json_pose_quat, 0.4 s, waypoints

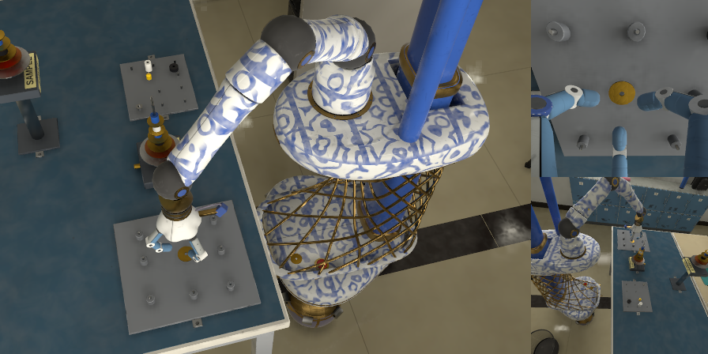R 501 281 838, 0 1 -100, 48 88 1, 47, tips 0 -34 137, 26 15 132, -27 15 132. Base. Camera 519 946 2028, -16 -55 -82, -97 24 3
{"arm": {"position": [0.501, 0.281, 0.838], "rotation": [0.001, 0.249, 0.969, 0.003], "gripper": 0.047, "thumb": [0.000, -0.034, 0.137], "index": [0.026, 0.015, 0.132], "middle": [-0.027, 0.015, 0.132]}, "base": [0.000, 0.000, 0.000]}

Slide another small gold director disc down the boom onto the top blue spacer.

{"arm": {"position": [0.497, 0.284, 0.804], "thumb": [0.000, -0.031, 0.133], "index": [0.027, 0.016, 0.133], "middle": [-0.028, 0.015, 0.132]}}
